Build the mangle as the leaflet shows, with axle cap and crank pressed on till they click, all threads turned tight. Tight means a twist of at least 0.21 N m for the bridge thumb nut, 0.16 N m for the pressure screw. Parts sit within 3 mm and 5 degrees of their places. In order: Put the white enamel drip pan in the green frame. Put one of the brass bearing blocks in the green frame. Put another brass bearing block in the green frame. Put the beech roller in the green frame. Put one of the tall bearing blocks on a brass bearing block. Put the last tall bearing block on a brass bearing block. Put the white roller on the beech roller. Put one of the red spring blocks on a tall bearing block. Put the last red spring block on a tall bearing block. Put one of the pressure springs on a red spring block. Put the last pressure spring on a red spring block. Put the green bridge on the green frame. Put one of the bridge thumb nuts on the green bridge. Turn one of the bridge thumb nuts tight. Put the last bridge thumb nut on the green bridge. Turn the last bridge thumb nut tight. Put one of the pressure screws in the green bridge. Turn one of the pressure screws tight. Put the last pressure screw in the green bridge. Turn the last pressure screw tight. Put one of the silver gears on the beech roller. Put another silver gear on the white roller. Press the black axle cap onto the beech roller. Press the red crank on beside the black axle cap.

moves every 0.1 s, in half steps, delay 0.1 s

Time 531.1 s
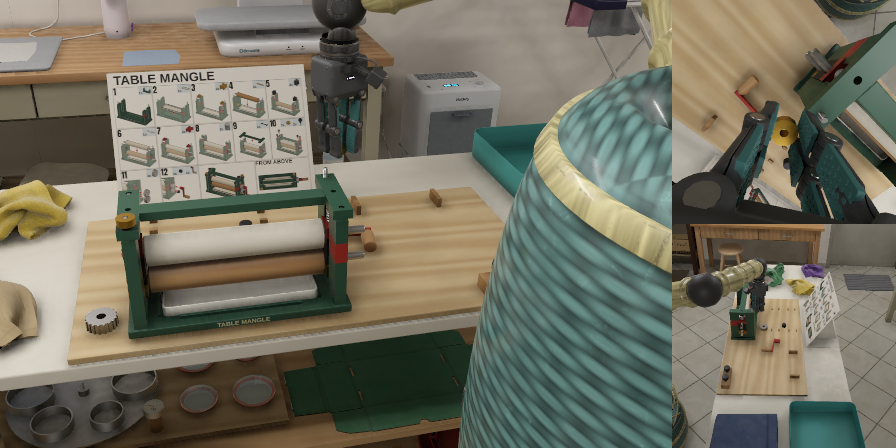C529 R503611523501600500427501432023e618522511

R477496456498454500500
R487512477500472500500
R495514493500486500500
hold
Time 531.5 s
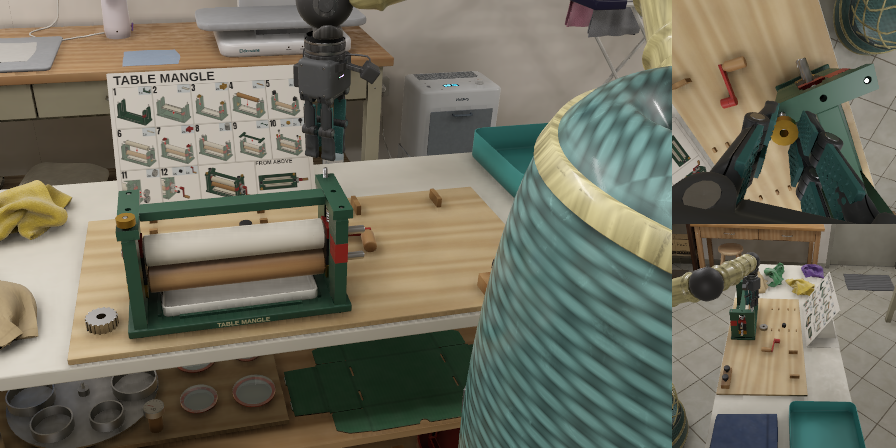C529 R498610514501600500456500410023e613519511

R500498498
hold
hold
hold
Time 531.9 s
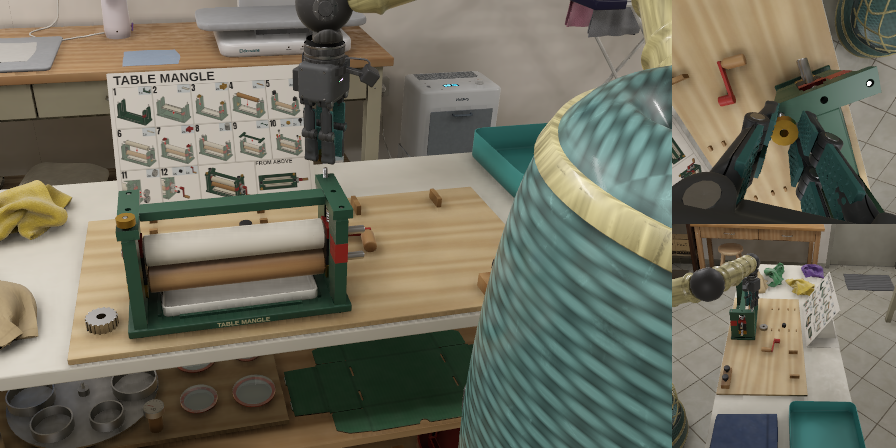C529 R498611514501600500458500409023e613520511

R502512502500500502500
R502524504500500504500
R502528504
R500526502500506500500e499512506
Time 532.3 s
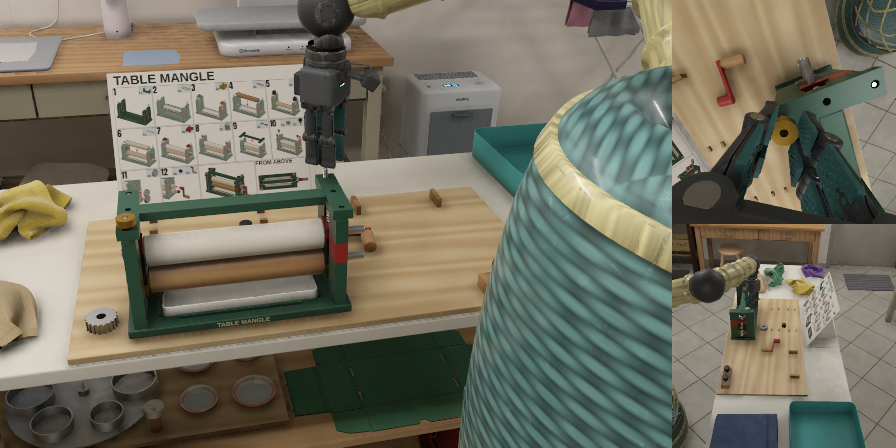C529 R498613514499600500458500409023e614521512

R500516498500544500500e494498501
R500504498500584500500e493482493
R500500498502602500500
R500500498502604500500e486468486
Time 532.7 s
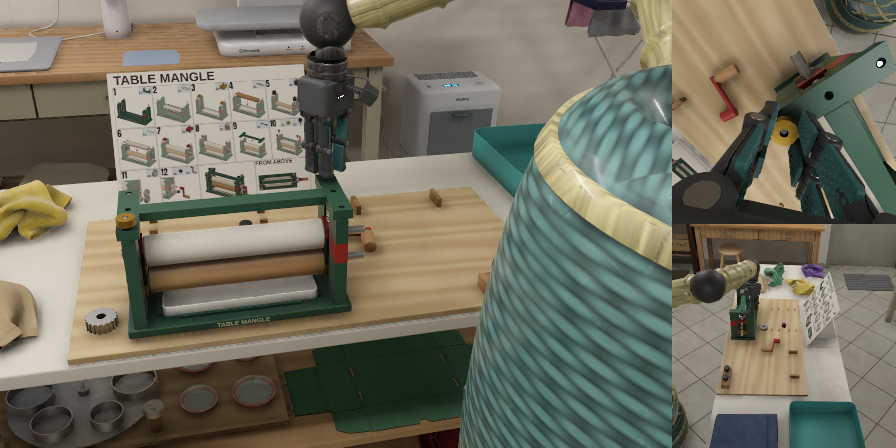C529 R498617514499600500431499428023e613520512

R500500500500606500500
R500500500500606498500
R500500500502604498500e476458481
R500500500502604498500
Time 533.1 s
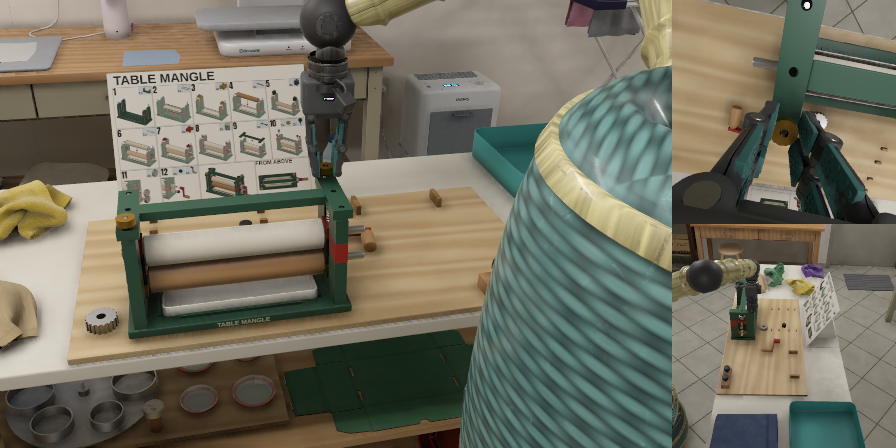C529 R498617514499600500400499499023e609512508

R500500500502608498500e471454475
R500500500502610498500
R500500500502610498500e464448468
R500500500502610498500
